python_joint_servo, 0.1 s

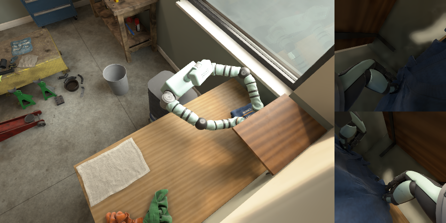R joints 109 19 -74 52 35 -55 90, 805 84 68, 56 10 -82, 81 15 57, 6, tips 13 29 105, 18 51 105, 3 45 106. L joints 124 55 -123 70 -163 41 -79, 839 278 66, 56 10 -82, -81 -15 -57, 5, tips 13 -27 105, 18 -43 106, 4 -47 106. Torso joints 85. Base. Camera 643 -761 1342, -33 35 -88, 70 71 3
right.servo_j([1.899, 0.324, -1.300, 0.903, 0.616, -0.960, 1.578])
right.gripper.move(0.006)
right.move_thumb(0.013, 0.029, 0.105)
right.move_index(0.018, 0.051, 0.105)
right.move_middle(0.003, 0.045, 0.106)
left.servo_j([2.159, 0.962, -2.143, 1.227, -2.846, 0.710, -1.383])
left.gripper.move(0.005)
left.move_thumb(0.013, -0.027, 0.105)
left.move_index(0.018, -0.043, 0.106)
left.move_middle(0.004, -0.047, 0.106)
torso.move(0.085)
base.move(0.000, 0.000, 0.000)

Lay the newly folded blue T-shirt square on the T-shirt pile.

right.servo_j([1.896, 0.318, -1.302, 0.885, 0.609, -0.946, 1.574])
right.gripper.move(0.000)
right.move_thumb(0.012, 0.034, 0.105)
right.move_index(0.018, 0.046, 0.105)
right.move_middle(0.003, 0.039, 0.106)
left.servo_j([2.154, 0.958, -2.141, 1.217, -2.845, 0.704, -1.382])
left.gripper.move(0.000)
left.move_thumb(0.012, -0.032, 0.105)
left.move_index(0.017, -0.038, 0.104)
left.move_middle(0.004, -0.041, 0.106)
